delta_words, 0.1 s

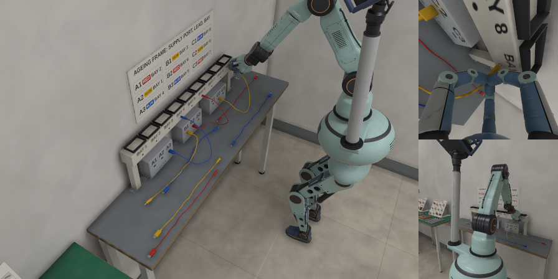R 133 1003 1571, -39 74 55, 13 -55 83, 0, tips 0 -8 133, 6 3 130, -6 7 134. Base. Camera 1178, 0 69 72, 100 0 0

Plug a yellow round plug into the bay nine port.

R left 9 away 5 tipaway 0 open 2t500514489i486493488m519486481 B500500500
